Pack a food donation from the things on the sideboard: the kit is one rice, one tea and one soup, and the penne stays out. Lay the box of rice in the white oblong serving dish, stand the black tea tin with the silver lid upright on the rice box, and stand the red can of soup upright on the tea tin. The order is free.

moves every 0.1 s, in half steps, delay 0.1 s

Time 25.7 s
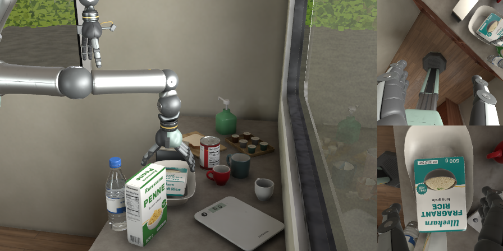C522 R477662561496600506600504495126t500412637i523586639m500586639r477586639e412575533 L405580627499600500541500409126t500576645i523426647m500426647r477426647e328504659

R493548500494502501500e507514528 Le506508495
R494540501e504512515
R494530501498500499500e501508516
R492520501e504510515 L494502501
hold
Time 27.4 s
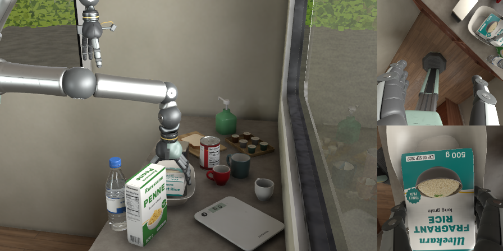C522 R477672561495600502600505494126t500423643i523570646m500570646r477573646e413577536 L406580627499600500541501409126t500576645i523426647m500426647r477426647e329504659

R494494501503500500500t500519506i500487504m500487504r500485504
R494480501507498498500t500519506m500489503r500490503
R495466504511496496500t500523507i500484502m500485502r500487502e495476474
R497462510515496496500e497474478
R495466516518494496500
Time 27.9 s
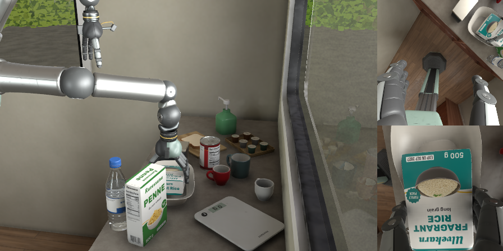C522 R477669562497600508600504496122t500426645i523566647m500566647r477566647e411573530 L406580627499600500541501409126t500576645i523426647m500426647r477426647e329504659

R498476523518494496500r500490502
R501482528518494496500
R500494530516494495500
R501496526514496495500
R499494514508498499500
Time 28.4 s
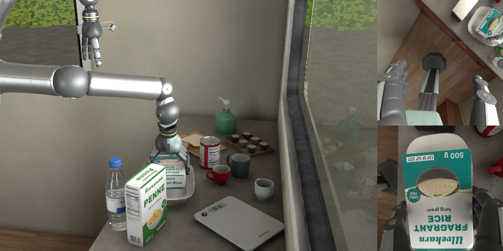C522 R478666569499597524600500502122t500426645i523566647m500566647r477566647e410574525 L406580627499600500541501409126t500576645i523426647m500426647r477426647e329504659

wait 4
R494494501
hold
hold
R494494501
R493496500
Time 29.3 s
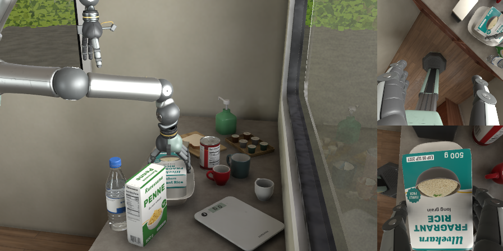C522 R478666570499597526600500502122t500426645i523566647m500566647r477566647e410574525 L406580627499600500541501409126t500576645i523426647m500426647r477426647e329504659

R491500498503498500500
R491504498
R492506501502498501500
R493506502502498501500
R494506501
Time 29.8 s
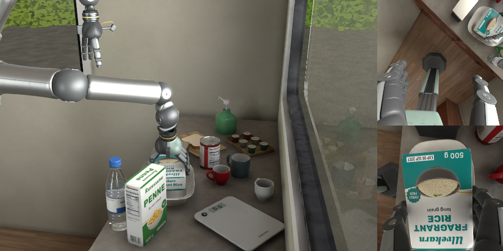C522 R477668569498596528600501504122t500426645i523566647m500566647r477566647e410576525 L406580627499600500541501409126t500576645i523426647m500426647r477426647e328504659

R494504501
R494504501
R494506501
R494506501
R494494501t500521506m500486502r500490502
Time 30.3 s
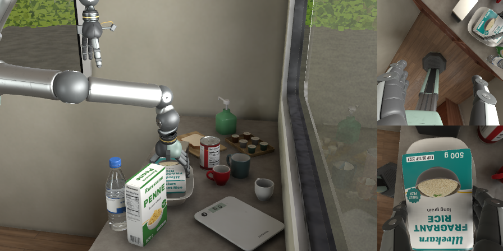C522 R477670569498596528600501504122t500426645i523566647m500566647r477566647e410577525 L405580627499600500541501409126t500576645i523426647m500426647r477426647e329504659

hold
hold
hold
hold
hold
R496494499502500501500t500518506i500487502m500488502r500491502
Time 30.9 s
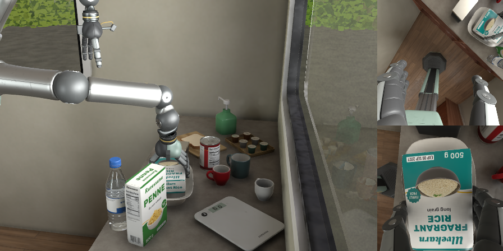C522 R477670569498596528600501504122t500426645i523566647m500566647r477566647e410577525 L405580627499600500541501409126t500576645i523426647m500426647r477426647e329504659

R494498501t500507503i500495501m500495501r500496501
Rt500500501i500501500m500501500r500501500
Rt500500501
Rt500501500
R497498500498500499500i500500501m500500501r500500501
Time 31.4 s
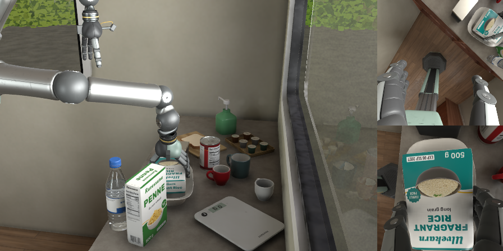C522 R477670569497596529600502504126t500422644i523568646m500568646r477569646e410577525 L405580627499600500541501409126t500576645i523426647m500426647r477426647e329504659

Rt500500499i500501501m500501501r500501501
R496494499t500496497i500505500m500505500r500506499
R495474496t500491495i500511496m500511496r500512496
R495452494500498500500t500488492i500513494m500513494r500515493
R495436496498490499500t500491494i500511494m500511494r500511494
